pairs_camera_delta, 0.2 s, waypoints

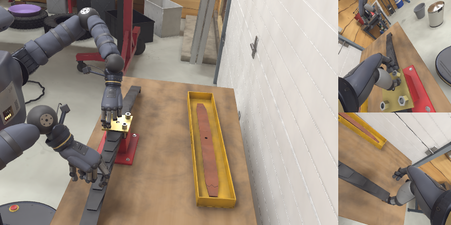R -226 187 966, -9 84 53, 99 13 -4, 61, tips 15 9 125, 24 85 126, 6 85 126, -10 40 66, -22 39 60. L -233 36 1303, -9 84 54, -3 -54 84, 27, tips 15 -26 124, 23 -68 125, 6 -68 125, -10 -40 66, -22 -40 59. Base. Camera 892, 8 -84 -53

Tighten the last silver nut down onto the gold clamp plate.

R: position x=+0 y=+1 z=-1 thumb thumb_x=+0 thumb_y=+0 thumb_z=+0 index index_x=+0 index_y=-1 index_z=+0 middle middle_x=+0 middle_y=+0 middle_z=+0 little little_x=+1 little_y=+0 little_z=-1 | L: position x=-2 y=+1 z=-1 rotation rx=+1.5 ry=-16.6 rz=-11.0 grip=-1 thumb thumb_x=+0 thumb_y=+0 thumb_z=+0 index index_x=+0 index_y=+0 index_z=+0 middle middle_x=+0 middle_y=+1 middle_z=+0 ring ring_x=+0 ring_y=+0 ring_z=+0 little little_x=+0 little_y=+1 little_z=+1 | base forward=+0 left=+0 turn_left=+0.0
